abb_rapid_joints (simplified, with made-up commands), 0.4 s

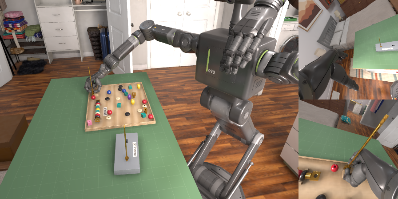R joints 15 93 -41 93 54 -29 83, 427 -601 23, 25 19 -95, 68 -74 3, 4, tips 18 33 106, 18 59 108, 6 44 69, -10 41 61, -22 40 56. L joints 132 53 -76 112 98 -105 60, 361 217 439, 0 0 -100, -100 0 0, 96, tips 15 12 123, 21 -106 124, 4 -106 125, -13 -107 122, -28 -104 102. Torso joints 312. Base. Camera 887 484 643, -55 -66 -51, -77 64 0
T_ROB_R: MoveAbsJ [14.7,93.5,-41.1,92.6,53.7,-28.5,82.6], v10, fine, tool0;
T_ROB_R: g_MoveTo 3.5;
T_ROB_R: Set_thumb [17.8,32.8,106.1];
T_ROB_R: Set_index [18.2,58.5,108.3];
T_ROB_R: Set_middle [6.5,44.0,68.6];
T_ROB_R: Set_ring [-10.0,40.5,61.2];
T_ROB_R: Set_little [-21.6,40.1,55.5];
T_ROB_L: MoveAbsJ [132.0,53.4,-76.1,111.9,98.5,-104.8,59.8], v10, fine, tool0;
T_ROB_L: g_MoveTo 96.0;
T_ROB_L: Set_thumb [15.1,12.0,123.1];
T_ROB_L: Set_index [21.1,-105.7,124.2];
T_ROB_L: Set_middle [4.0,-106.2,125.3];
T_ROB_L: Set_ring [-12.5,-106.9,121.5];
T_ROB_L: Set_little [-28.1,-104.4,102.2];
Set_torso [312.1];
Set_base [0.0,0.0,0.0];

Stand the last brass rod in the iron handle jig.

T_ROB_R: MoveAbsJ [15.1,95.0,-40.7,93.6,55.6,-29.1,81.7], v30, fine, tool0;
T_ROB_R: g_MoveTo 0.3;
T_ROB_R: Set_thumb [17.8,35.8,105.1];
T_ROB_R: Set_index [19.2,53.5,106.2];
T_ROB_R: Set_middle [6.5,44.0,65.8];
T_ROB_R: Set_ring [-9.9,42.2,58.3];
T_ROB_R: Set_little [-21.5,41.0,52.6];
